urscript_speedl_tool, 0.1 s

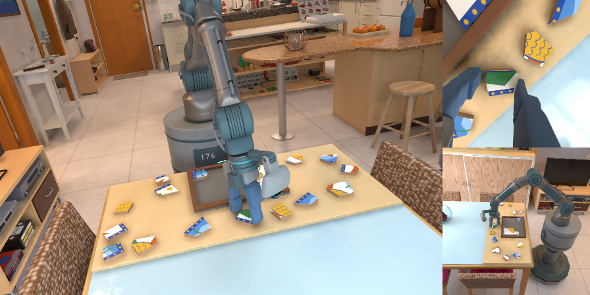R 28 513 649, 11 98 -14, 63 -18 -76, 64. Base. Camera 1295, -5 43 90, 99 11 0

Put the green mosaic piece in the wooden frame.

speedl(in_tool([0.000, 0.000, 0.000, 0.00, 0.00, 0.00]), a=5)
rq_move(75)
set_base([0.000, 0.000, 0.00])
